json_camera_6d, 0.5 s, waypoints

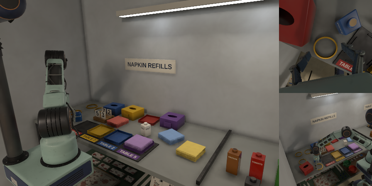R -519 194 1352, 3 96 27, 99 -7 13, 120. Base. Camera 562, -3 -96 -27
{"arm": {"position": [-0.519, 0.194, 1.352], "rotation": [-0.141, -0.260, 0.955, 0.989, -0.070, 0.127], "gripper": 0.120}, "base": [0.000, 0.000, 0.000]}

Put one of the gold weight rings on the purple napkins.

{"arm": {"position": [-0.519, 0.211, 1.355], "rotation": [-0.146, -0.259, 0.955, 0.988, -0.078, 0.130], "gripper": 0.120}, "base": [0.000, 0.000, 0.000]}
